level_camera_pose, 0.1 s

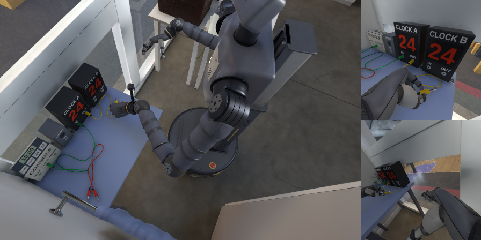R -70 961 845, -17 58 -80, -98 0 20, 96, tips 15 -12 123, 21 106 124, 4 106 125, -13 107 122, -28 104 102. L -246 1004 537, -24 76 60, 93 -1 38, 1, tips 16 -35 124, 16 -59 125, 7 -44 65, -10 -42 58, -22 -40 53. Base. Camera 1052, 8 91 41, 100 -9 0
R483740461483558420402500520096t500500500i500500500m500500500r500500500l500500500 L438751384476576560593499538001t500500500i500500500m500500500r500500500l500500500 B500500500

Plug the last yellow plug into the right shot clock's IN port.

L435751383466577554585500553001t500495499i501505498m500500499r500500499l501500500
